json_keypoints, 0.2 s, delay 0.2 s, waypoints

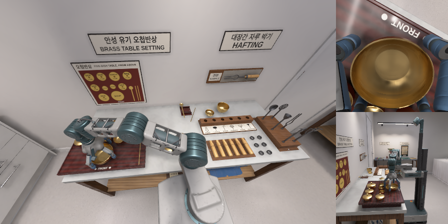R 349 533 103, 0 0 -100, 32 95 0, 140, tips 0 -80 158, 79 0 158, 0 80 157, -79 0 157. Base. Camera 20 156 781, 69 -6 -72, -9 -100 0
{"arm": {"points": [349.3, 533.5, 223.1, 323.7, 457.1, 103.3, 375.0, 609.1, 102.9], "thumb": [0.0, -79.8, 157.6], "index": [79.4, 0.0, 157.9], "middle": [0.0, 79.5, 157.5], "ring": [-79.0, 0.0, 157.5]}, "base": [0.0, 0.0, 0.000]}

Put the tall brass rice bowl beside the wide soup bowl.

{"arm": {"points": [356.1, 516.8, 269.6, 330.8, 441.9, 149.3, 381.5, 592.4, 149.8], "thumb": [0.0, -77.3, 157.6], "index": [77.6, 0.0, 157.9], "middle": [0.0, 77.2, 157.3], "ring": [-76.6, 0.0, 157.3]}}
